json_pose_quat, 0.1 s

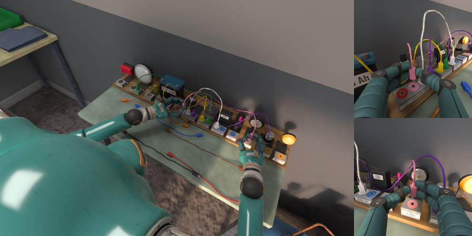R 564 -299 86, 97 24 -11, 25 -96 10, 8, tips 0 -12 144, 12 12 146, -12 13 146. L 570 38 84, 83 -55 -10, -56 -82 -13, 8, tips 0 12 144, 12 -12 146, -12 -13 146. Base. Camera 12 -221 729, 57 29 -77, 50 -86 5
{"right": {"position": [0.564, -0.299, 0.086], "rotation": [0.047, -0.733, -0.126, -0.667], "gripper": 0.008, "thumb": [0.000, -0.012, 0.144], "index": [0.012, 0.012, 0.146], "middle": [-0.012, 0.013, 0.146]}, "left": {"position": [0.570, 0.038, 0.084], "rotation": [0.154, 0.695, -0.260, 0.653], "gripper": 0.008, "thumb": [0.000, 0.012, 0.144], "index": [0.012, -0.012, 0.146], "middle": [-0.012, -0.013, 0.146]}, "base": [0.000, 0.000, 0.000]}

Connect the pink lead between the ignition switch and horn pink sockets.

{"right": {"position": [0.564, -0.299, 0.084], "rotation": [0.044, -0.727, -0.128, -0.673], "gripper": 0.000, "thumb": [0.000, -0.007, 0.142], "index": [0.012, 0.007, 0.144], "middle": [-0.012, 0.007, 0.144]}, "left": {"position": [0.570, 0.038, 0.083], "rotation": [0.154, 0.689, -0.260, 0.659], "gripper": 0.000, "thumb": [0.000, 0.006, 0.142], "index": [0.012, -0.009, 0.144], "middle": [-0.012, -0.008, 0.144]}}
